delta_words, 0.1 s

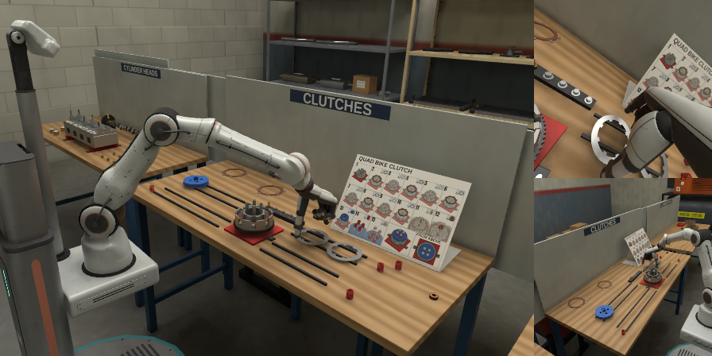R 175 702 1346, 0 100 1, 75 0 67, 91, tips 21 -10 176, 21 143 178, 9 62 105, -14 57 93, -30 56 84. Base. Camera 755, 1 36 93, 100 -2 0

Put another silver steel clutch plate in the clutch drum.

R right 1 down 10 away 2t500501500i500500500m500500500r500500500l500500500 B500500500
